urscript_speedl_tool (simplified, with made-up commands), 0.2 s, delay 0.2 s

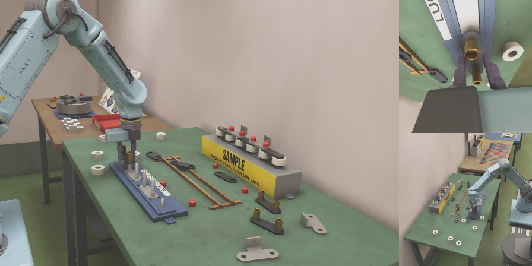R -196 393 1084, 1 100 1, -87 2 -49, 29. Base. Camera 454, 1 28 96, 100 -5 0

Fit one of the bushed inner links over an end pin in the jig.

speedl(in_tool([0.000, -0.002, 0.024, 0.00, 0.00, 0.00]), a=5)
rq_move(253)
set_base([0.000, 0.000, 0.00])
